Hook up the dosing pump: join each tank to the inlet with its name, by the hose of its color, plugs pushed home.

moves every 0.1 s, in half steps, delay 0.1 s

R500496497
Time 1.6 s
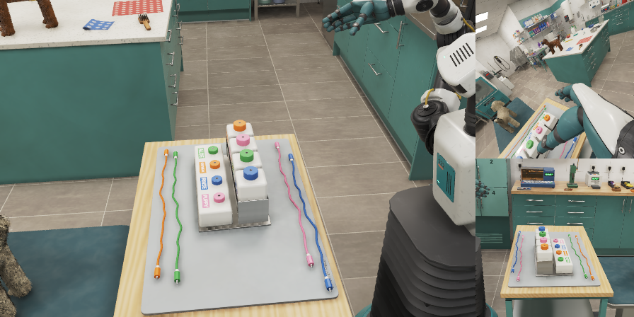C535 R569610565422545458455504589096t515488623i521606624m504606625r487607622l472604602e668634602

Rm500498500
Ri498500500m500481499r500489501l500498501
Ri496500500m500456485r500458494l502476507
Ri495500500m502446462r502437467l506446496
Rm502461457r503451448l507440468
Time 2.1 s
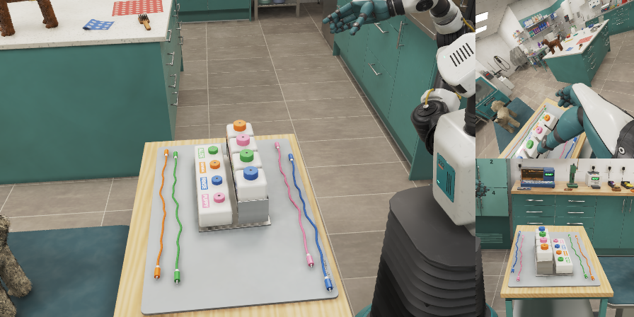C535 R569610565422545458455505589085t515488623i518605624m504570616r487575619l473588608e668634602

Ri498500500m502484470l505463455
Rl501490466
Rm500499494
Rt500501500i500499500m500500496r500501495l500501494
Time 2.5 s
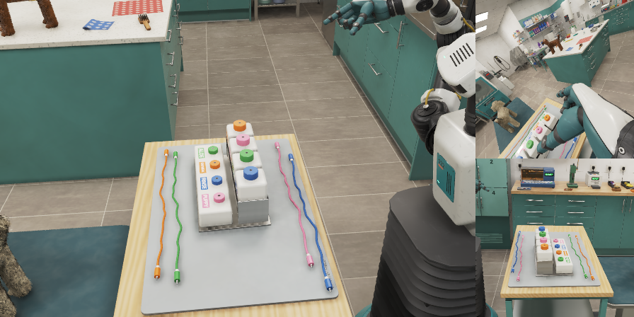C535 R569610565422545458455505589072t515488623i515605624m506544578r490539571l479538564e668634602

Rt500512501i500489501
Rt500515501i500487501
Rt500513498i500485494
Rt500511492i500486486
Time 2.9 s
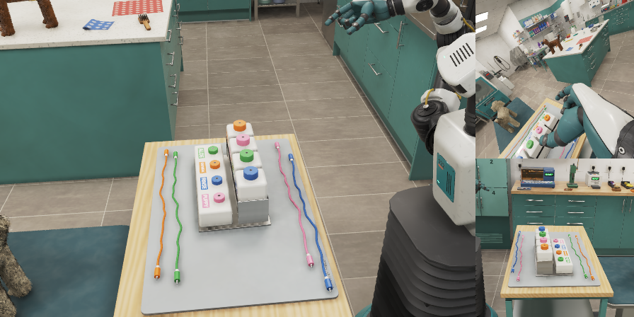C535 R569610565422545458455505589053t515501624i515593625m506544575r490540566l479539560e668634602

Rt501512484i501487484
Rt501510485i501490489
Rt500511490i501490496
Rt501511496
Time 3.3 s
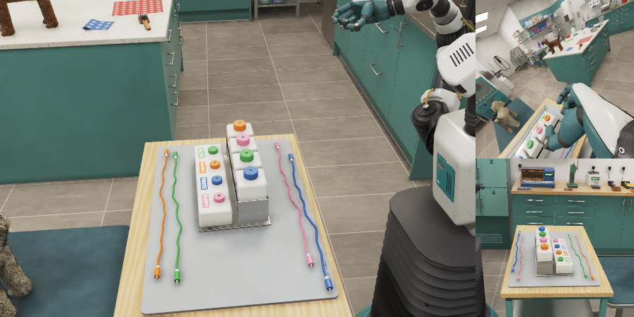C535 R569610565422545458455505589029t517515608i516575608m506544575r490540566l479539560e668634602

Rt501507499i501495500
Rt500502500i500496500
Ri500497500
Rt499500500
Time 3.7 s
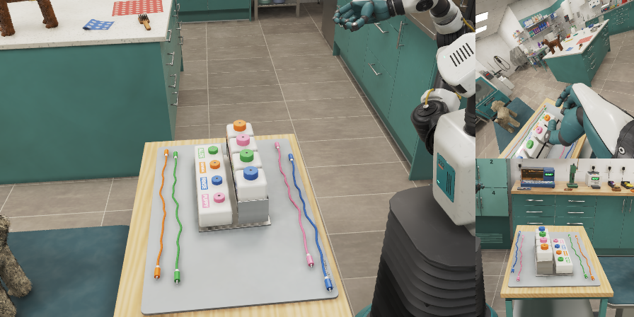C535 R569610565422545458455505589017t517524606i517568608m506544575r490540566l479539560e668634602

Rt500503500
Rt500502499i500497499
Rt501508497i501491496m500500497r500500498l500501498
Rt501503499i501496499m500500499r500500499l500501499
Rt501500501i500503501m500500501r500500501l500500501
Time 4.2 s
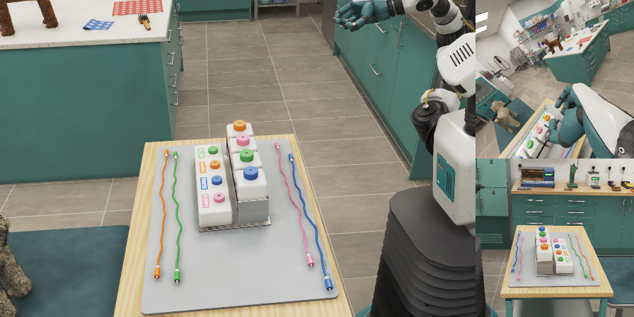C535 R569610565422545458455505589012t517527605i518564606m506544574r490540566l479539559e668634602

Rr500500501
hold
hold
hold
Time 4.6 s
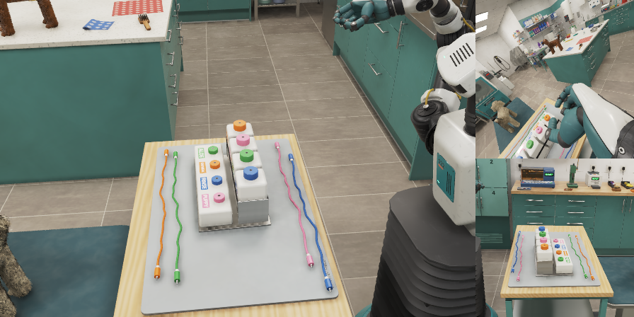C535 R569610565422545458455505589013t518527606i518567607m506544574r490540566l478539560e668634602

hold
hold
R499494493
hold
R500496494
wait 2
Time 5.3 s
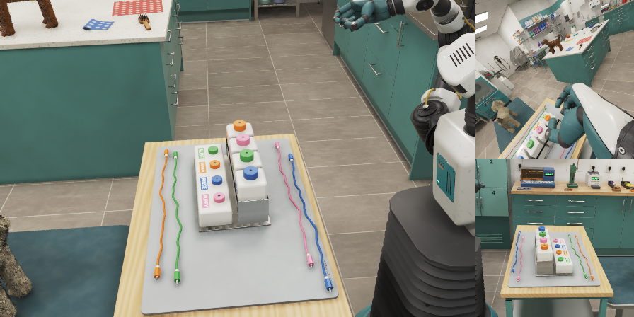C535 R569610565422545458455505589013t518527606i518567607m506544574r490540566l478539560e669633601

hold
B498501505
B492506518
B484511536
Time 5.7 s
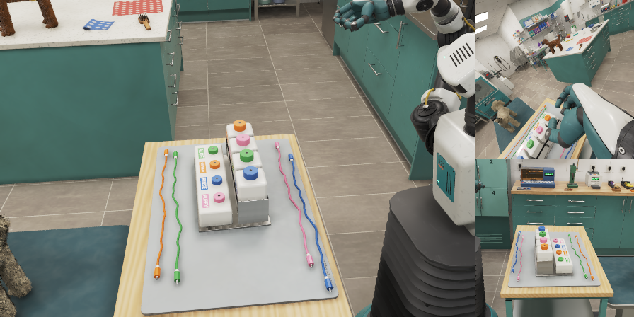C535 R568610565422545457454505589013t518527606i518567607m506544574r490540566l478539560e669633601

B476516550
B472519560
B472519561
B474517556
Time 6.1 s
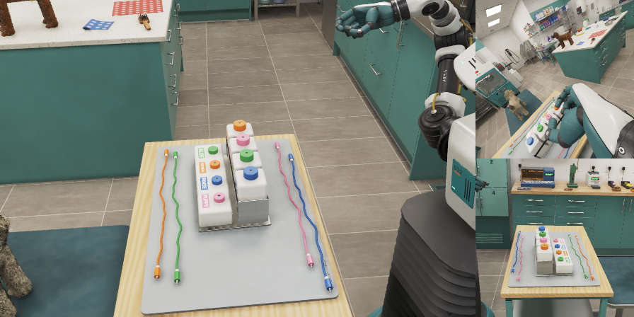C535 R570610547428545447442504582013t518527606i518567607m506544574r490540566l478539560e664633597

B480512542
B489507525
hold
hold
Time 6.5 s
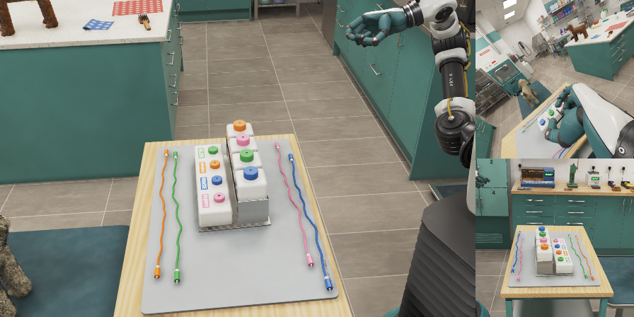C535 R574609531436545438432504574013t518527606i518567607m506544574r490540566l478539560e659634593

hold
hold
hold
hold
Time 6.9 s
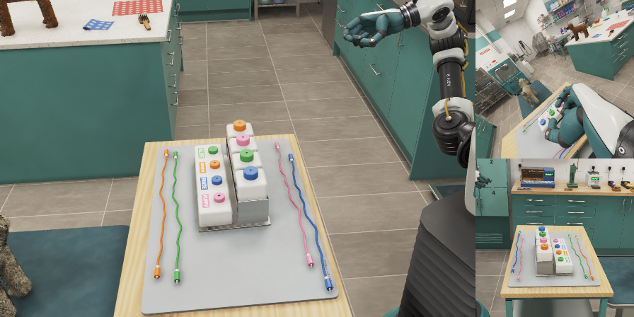C535 R572610531436545438432505573013t518527606i518567607m506544574r490540566l478539560e659633593

hold
hold
R493508501500508494500
R487522506501516486500
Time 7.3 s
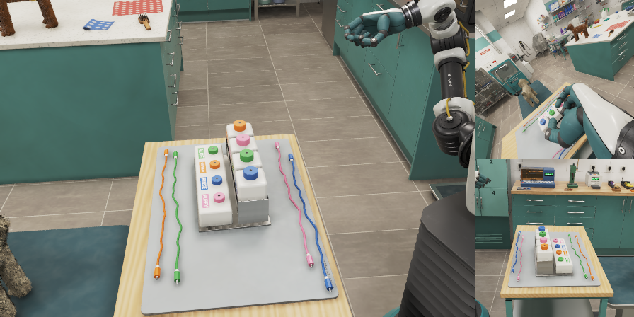C535 R573610531436545438432505573013t518527606i518567607m506544574r490540566l478539560e659633593

R481534509500524479500
R477540513498528477500
R475542514497530476500
R475544517497532476500
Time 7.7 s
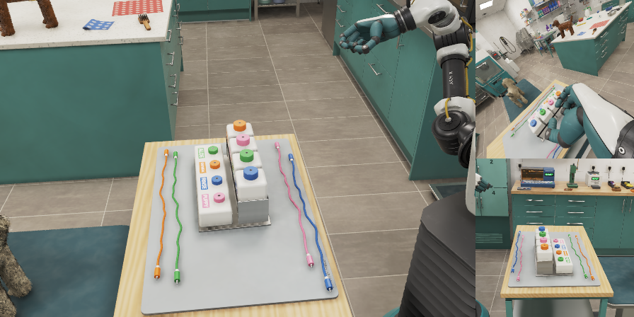C535 R569617534433553448445513583013t518527606i518567607m506544574r490540566l478539560e659627590

R475544517497532476500
R474544516497532476500
R474544516495532477500
R475544514497534479500
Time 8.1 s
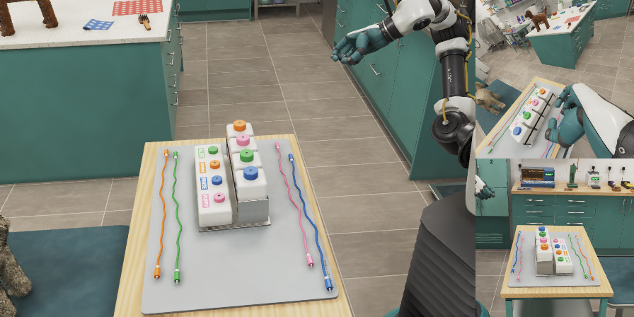C535 R563627539433564462469523592013t518527606i518567607m506544574r490540566l478539560e655620585

R477544516495534480500
R477544516495534480500
R475546517495534480500
R475546517495534480500
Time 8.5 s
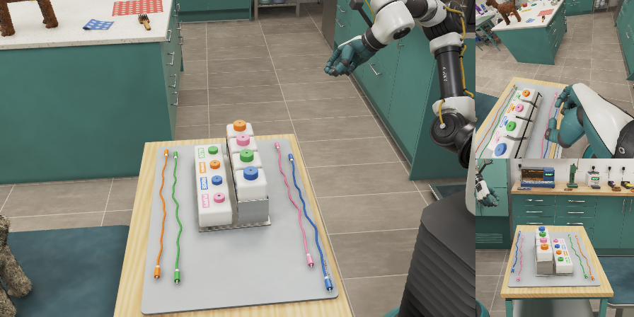C535 R558637543436573475495529596013t518527606i518567607m506544574r490540566l478539560e646614581

R477546516494534481500
R478546515495536483500
R479544516495536483500
R479544516494536484500
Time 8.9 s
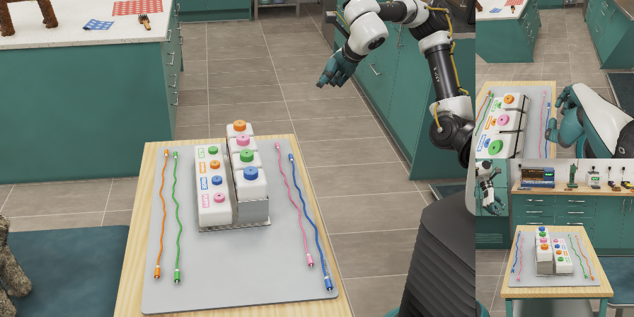C535 R553648547442581487524531592013t518527606i518567607m506544574r490540566l478539560e634611578

R479546516495536486500
R481546517496536484500
R481546517496536484500
R482546516496536487500
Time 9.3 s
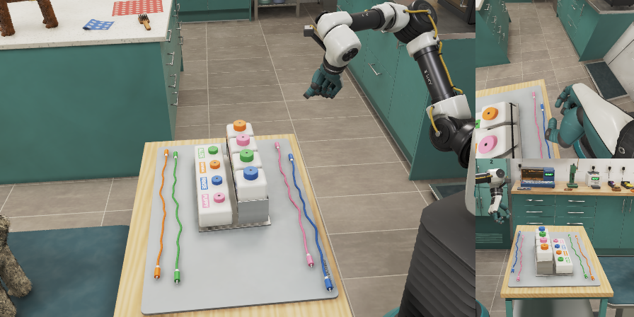C535 R548658551450587499550530581013t518527606i518567607m506544574r490540566l478539560e622612575

R482548516496536487500
R484548518496536487500
R484548518498536486500
R486550518498536486500
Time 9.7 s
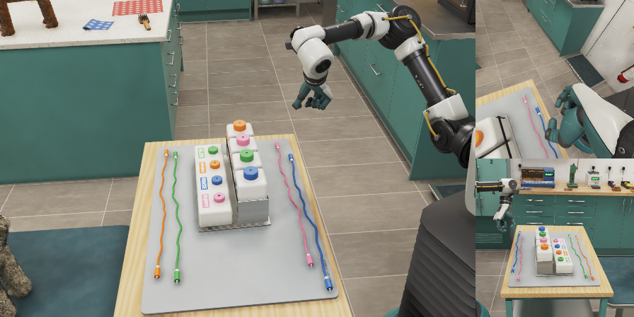C535 R544669556460591508572526564013t518527606i518567607m506544574r490540566l478539560e611615573

R488550516498536486500
R489550518498536486500
R491552517499536484500
R492558518499536484500
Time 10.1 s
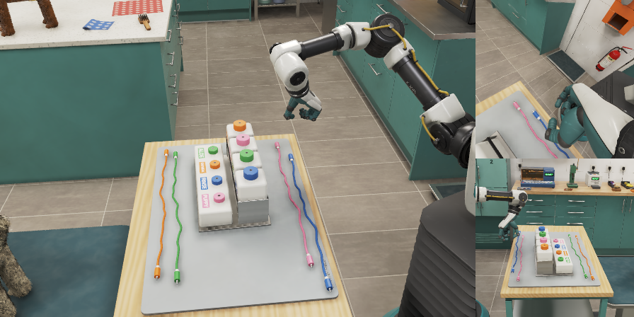C535 R541680560474595516589517543013t518527606i518567607m506544574r490540566l478539560e601620571

R492562518499536484500
R495568518498534483500
R497582514499530484500
R499588511499524487500
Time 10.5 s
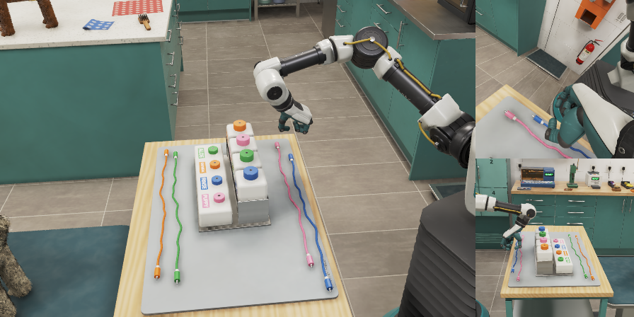C535 R540694564491598520598506518013t518527606i518567607m506544574r490540566l478539560e591628568

R501576507499514493500
R503556503
R504528499
R504508496
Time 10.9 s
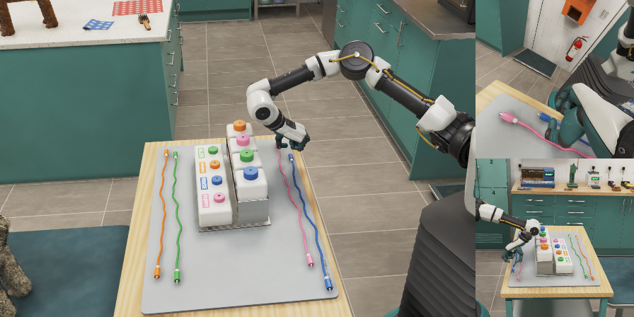C535 R539711566500598520600499506013t518527606i518567607m506544574r490540566l478539560e584636567

hold
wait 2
R503496500
hold
R504494502
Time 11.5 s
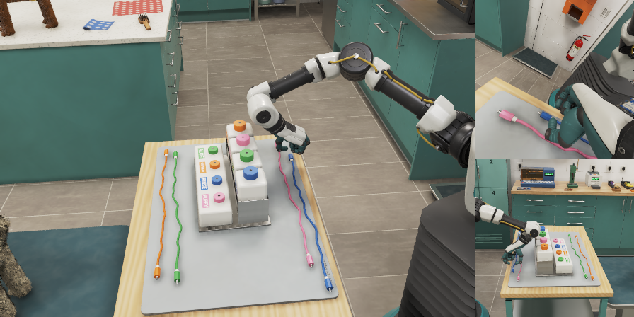C535 R540712565499598520600500507013t518527606i518567607m506544574r490540566l478539560e584637567

R504494502
hold
hold
R503468500
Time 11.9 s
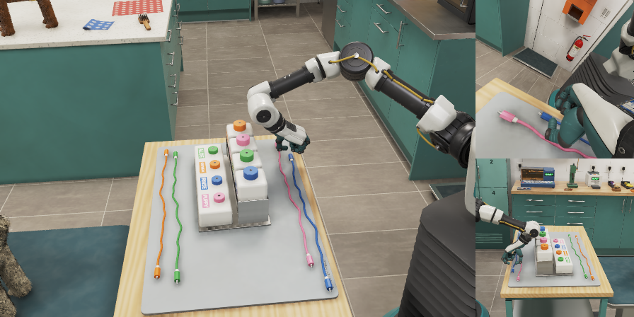C535 R540712566499598520600500507013t518527606i518567607m506544574r490540566l478539560e585637567

R501440499501502501500
R498420491502510509500
R492416483502522514500
R487426477499530517500
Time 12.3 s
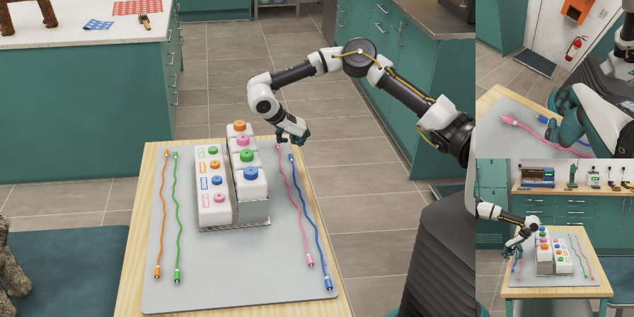C535 R539702566497598521600502504013t518527606i518567607m506544574r490540566l478539560e587633567

R483444475499532517500
R480458475498534515500
R481464474498536515500
R481468474497536514500
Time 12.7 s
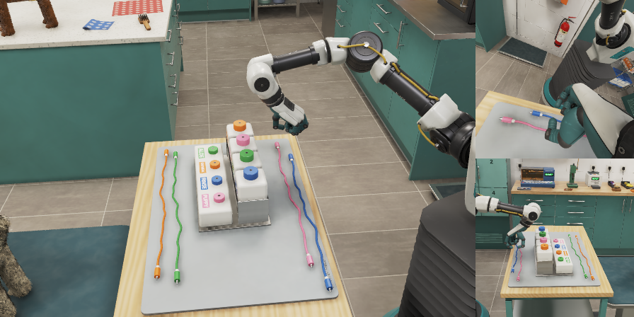C535 R535690561491597521597514481013t518527606i518567607m506544574r490540566l478539560e589629566

R481470474495536513500
R479474474495536510500
R479476471497536508500
R477478472495538507500
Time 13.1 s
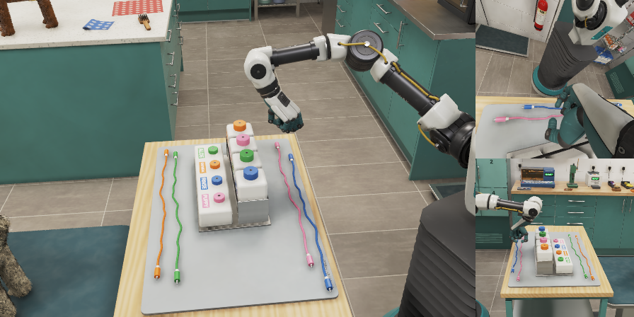C535 R530685555488597522588520456013t518527606i518567607m506544574r490540566l478539560e588628564

R476478471494538508500
R477482472495538507500
R477482469494538505500
R476482471494536503500
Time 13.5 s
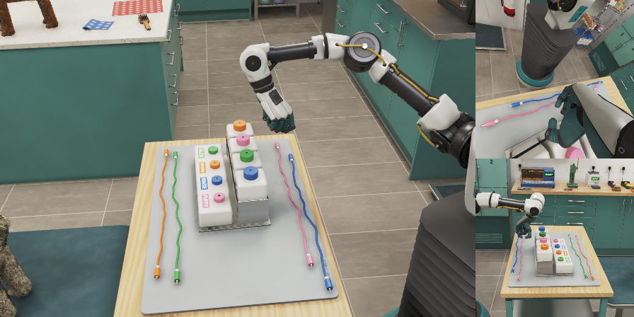C535 R525681549490597522571523434013t518527606i518567607m506544574r490540566l478539560e586627562

R475484469494536503500
R475486469494538503500
R475486469494538503500
R476484471496538501500
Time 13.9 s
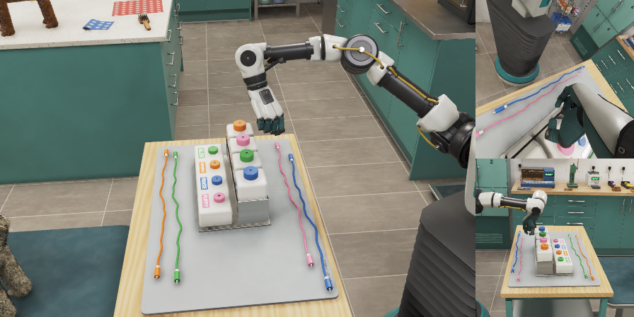C535 R519678543494598520550520416013t518527606i518567607m506544574r490540566l478539560e584628559

R475486469496538501500
R473488468496538498500
R473488468494538497500
R473488470494538497500
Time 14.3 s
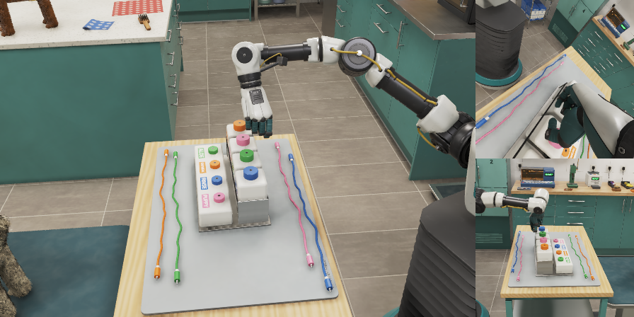C535 R513676537500598518525517405013t518527606i518567607m506544574r490540566l478539560e581629555

R475488469493538498500
R475488469494536497500
R473488468494536497500
R473488468494538497500
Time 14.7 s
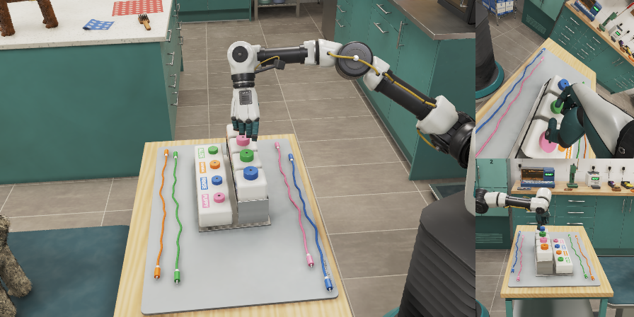C535 R507674530507599513499513401013t518527606i518567607m506544574r490540566l478539560e579630552

R473488468493538495500
R475490469495536494500
R476492473495534494500
R483492478496526496500
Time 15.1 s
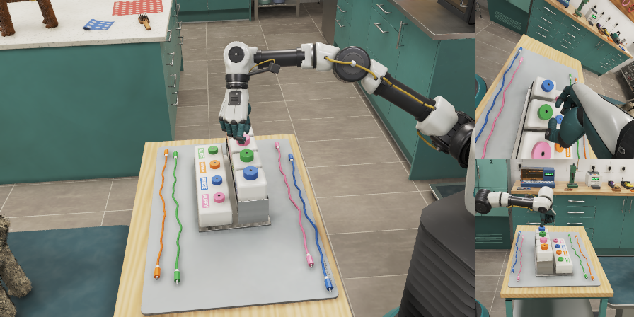C535 R501673523513599506473510404013t518527606i518567607m506544574r490540566l478539560e576631548

R490492483496520496500
R496494490
hold
hold
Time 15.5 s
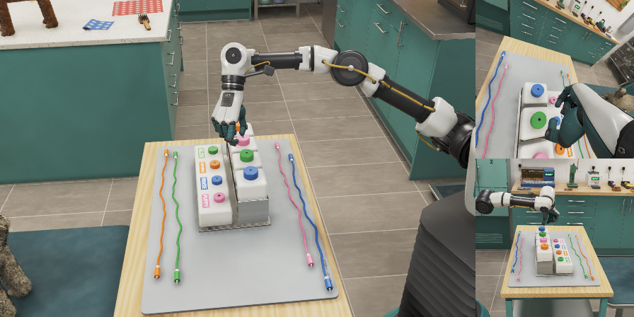C535 R498672520517598501459509409013t518527606i518567607m506544574r490540566l478539560e575633546

hold
hold
hold
R506498497
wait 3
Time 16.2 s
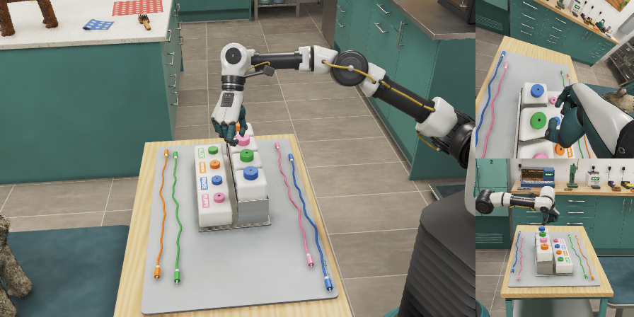C535 R498672519517598501460508409013t518527606i518567607m506544574r490540566l478539560e575632546

B500502496
B500509484
B500519467
B500529451
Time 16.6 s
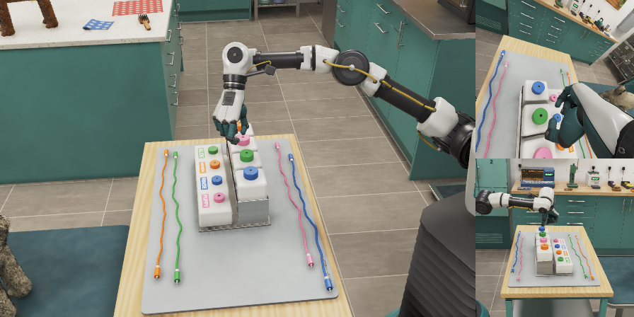C535 R499673524518598501457508410013t518527606i518567607m506544574r490540566l478539560e577632546

B501535440
B501538434
B501538434
B501535438
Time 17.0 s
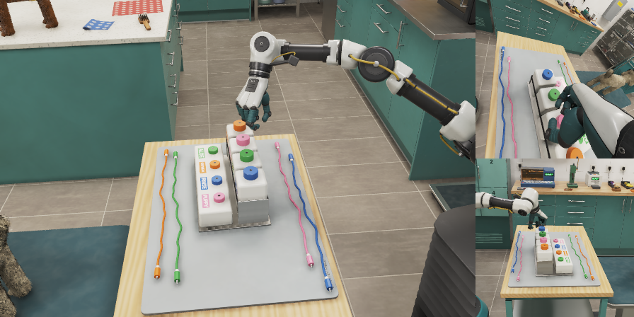C535 R516672540517599498441508419013t518527606i518567607m506544574r490540566l478539560e594632549

B501530447
B501522461
B500513477
hold
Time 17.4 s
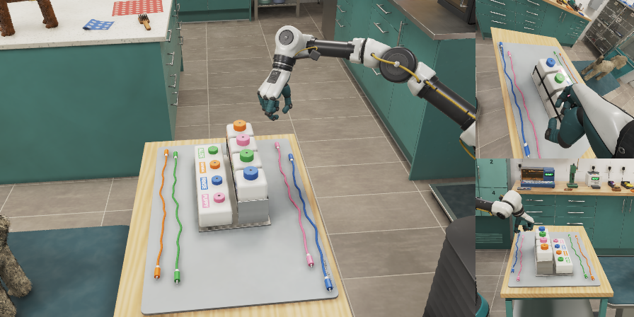C535 R529672552517599495430508429013t518527606i518567607m506544574r490540566l478539560e609633550

hold
R504496499
hold
hold
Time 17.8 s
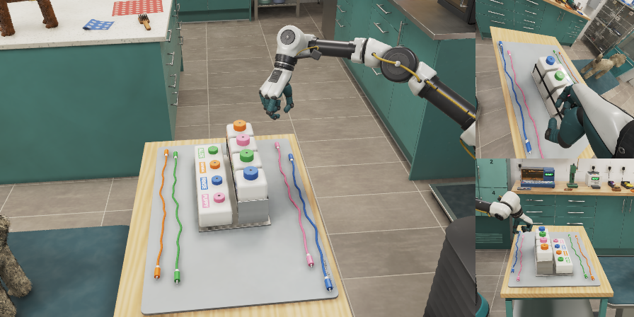C535 R530672553517598495430508429013t518527606i518567607m506544574r490540566l478539560e611633550

hold
hold
hold
R507506505497508500500
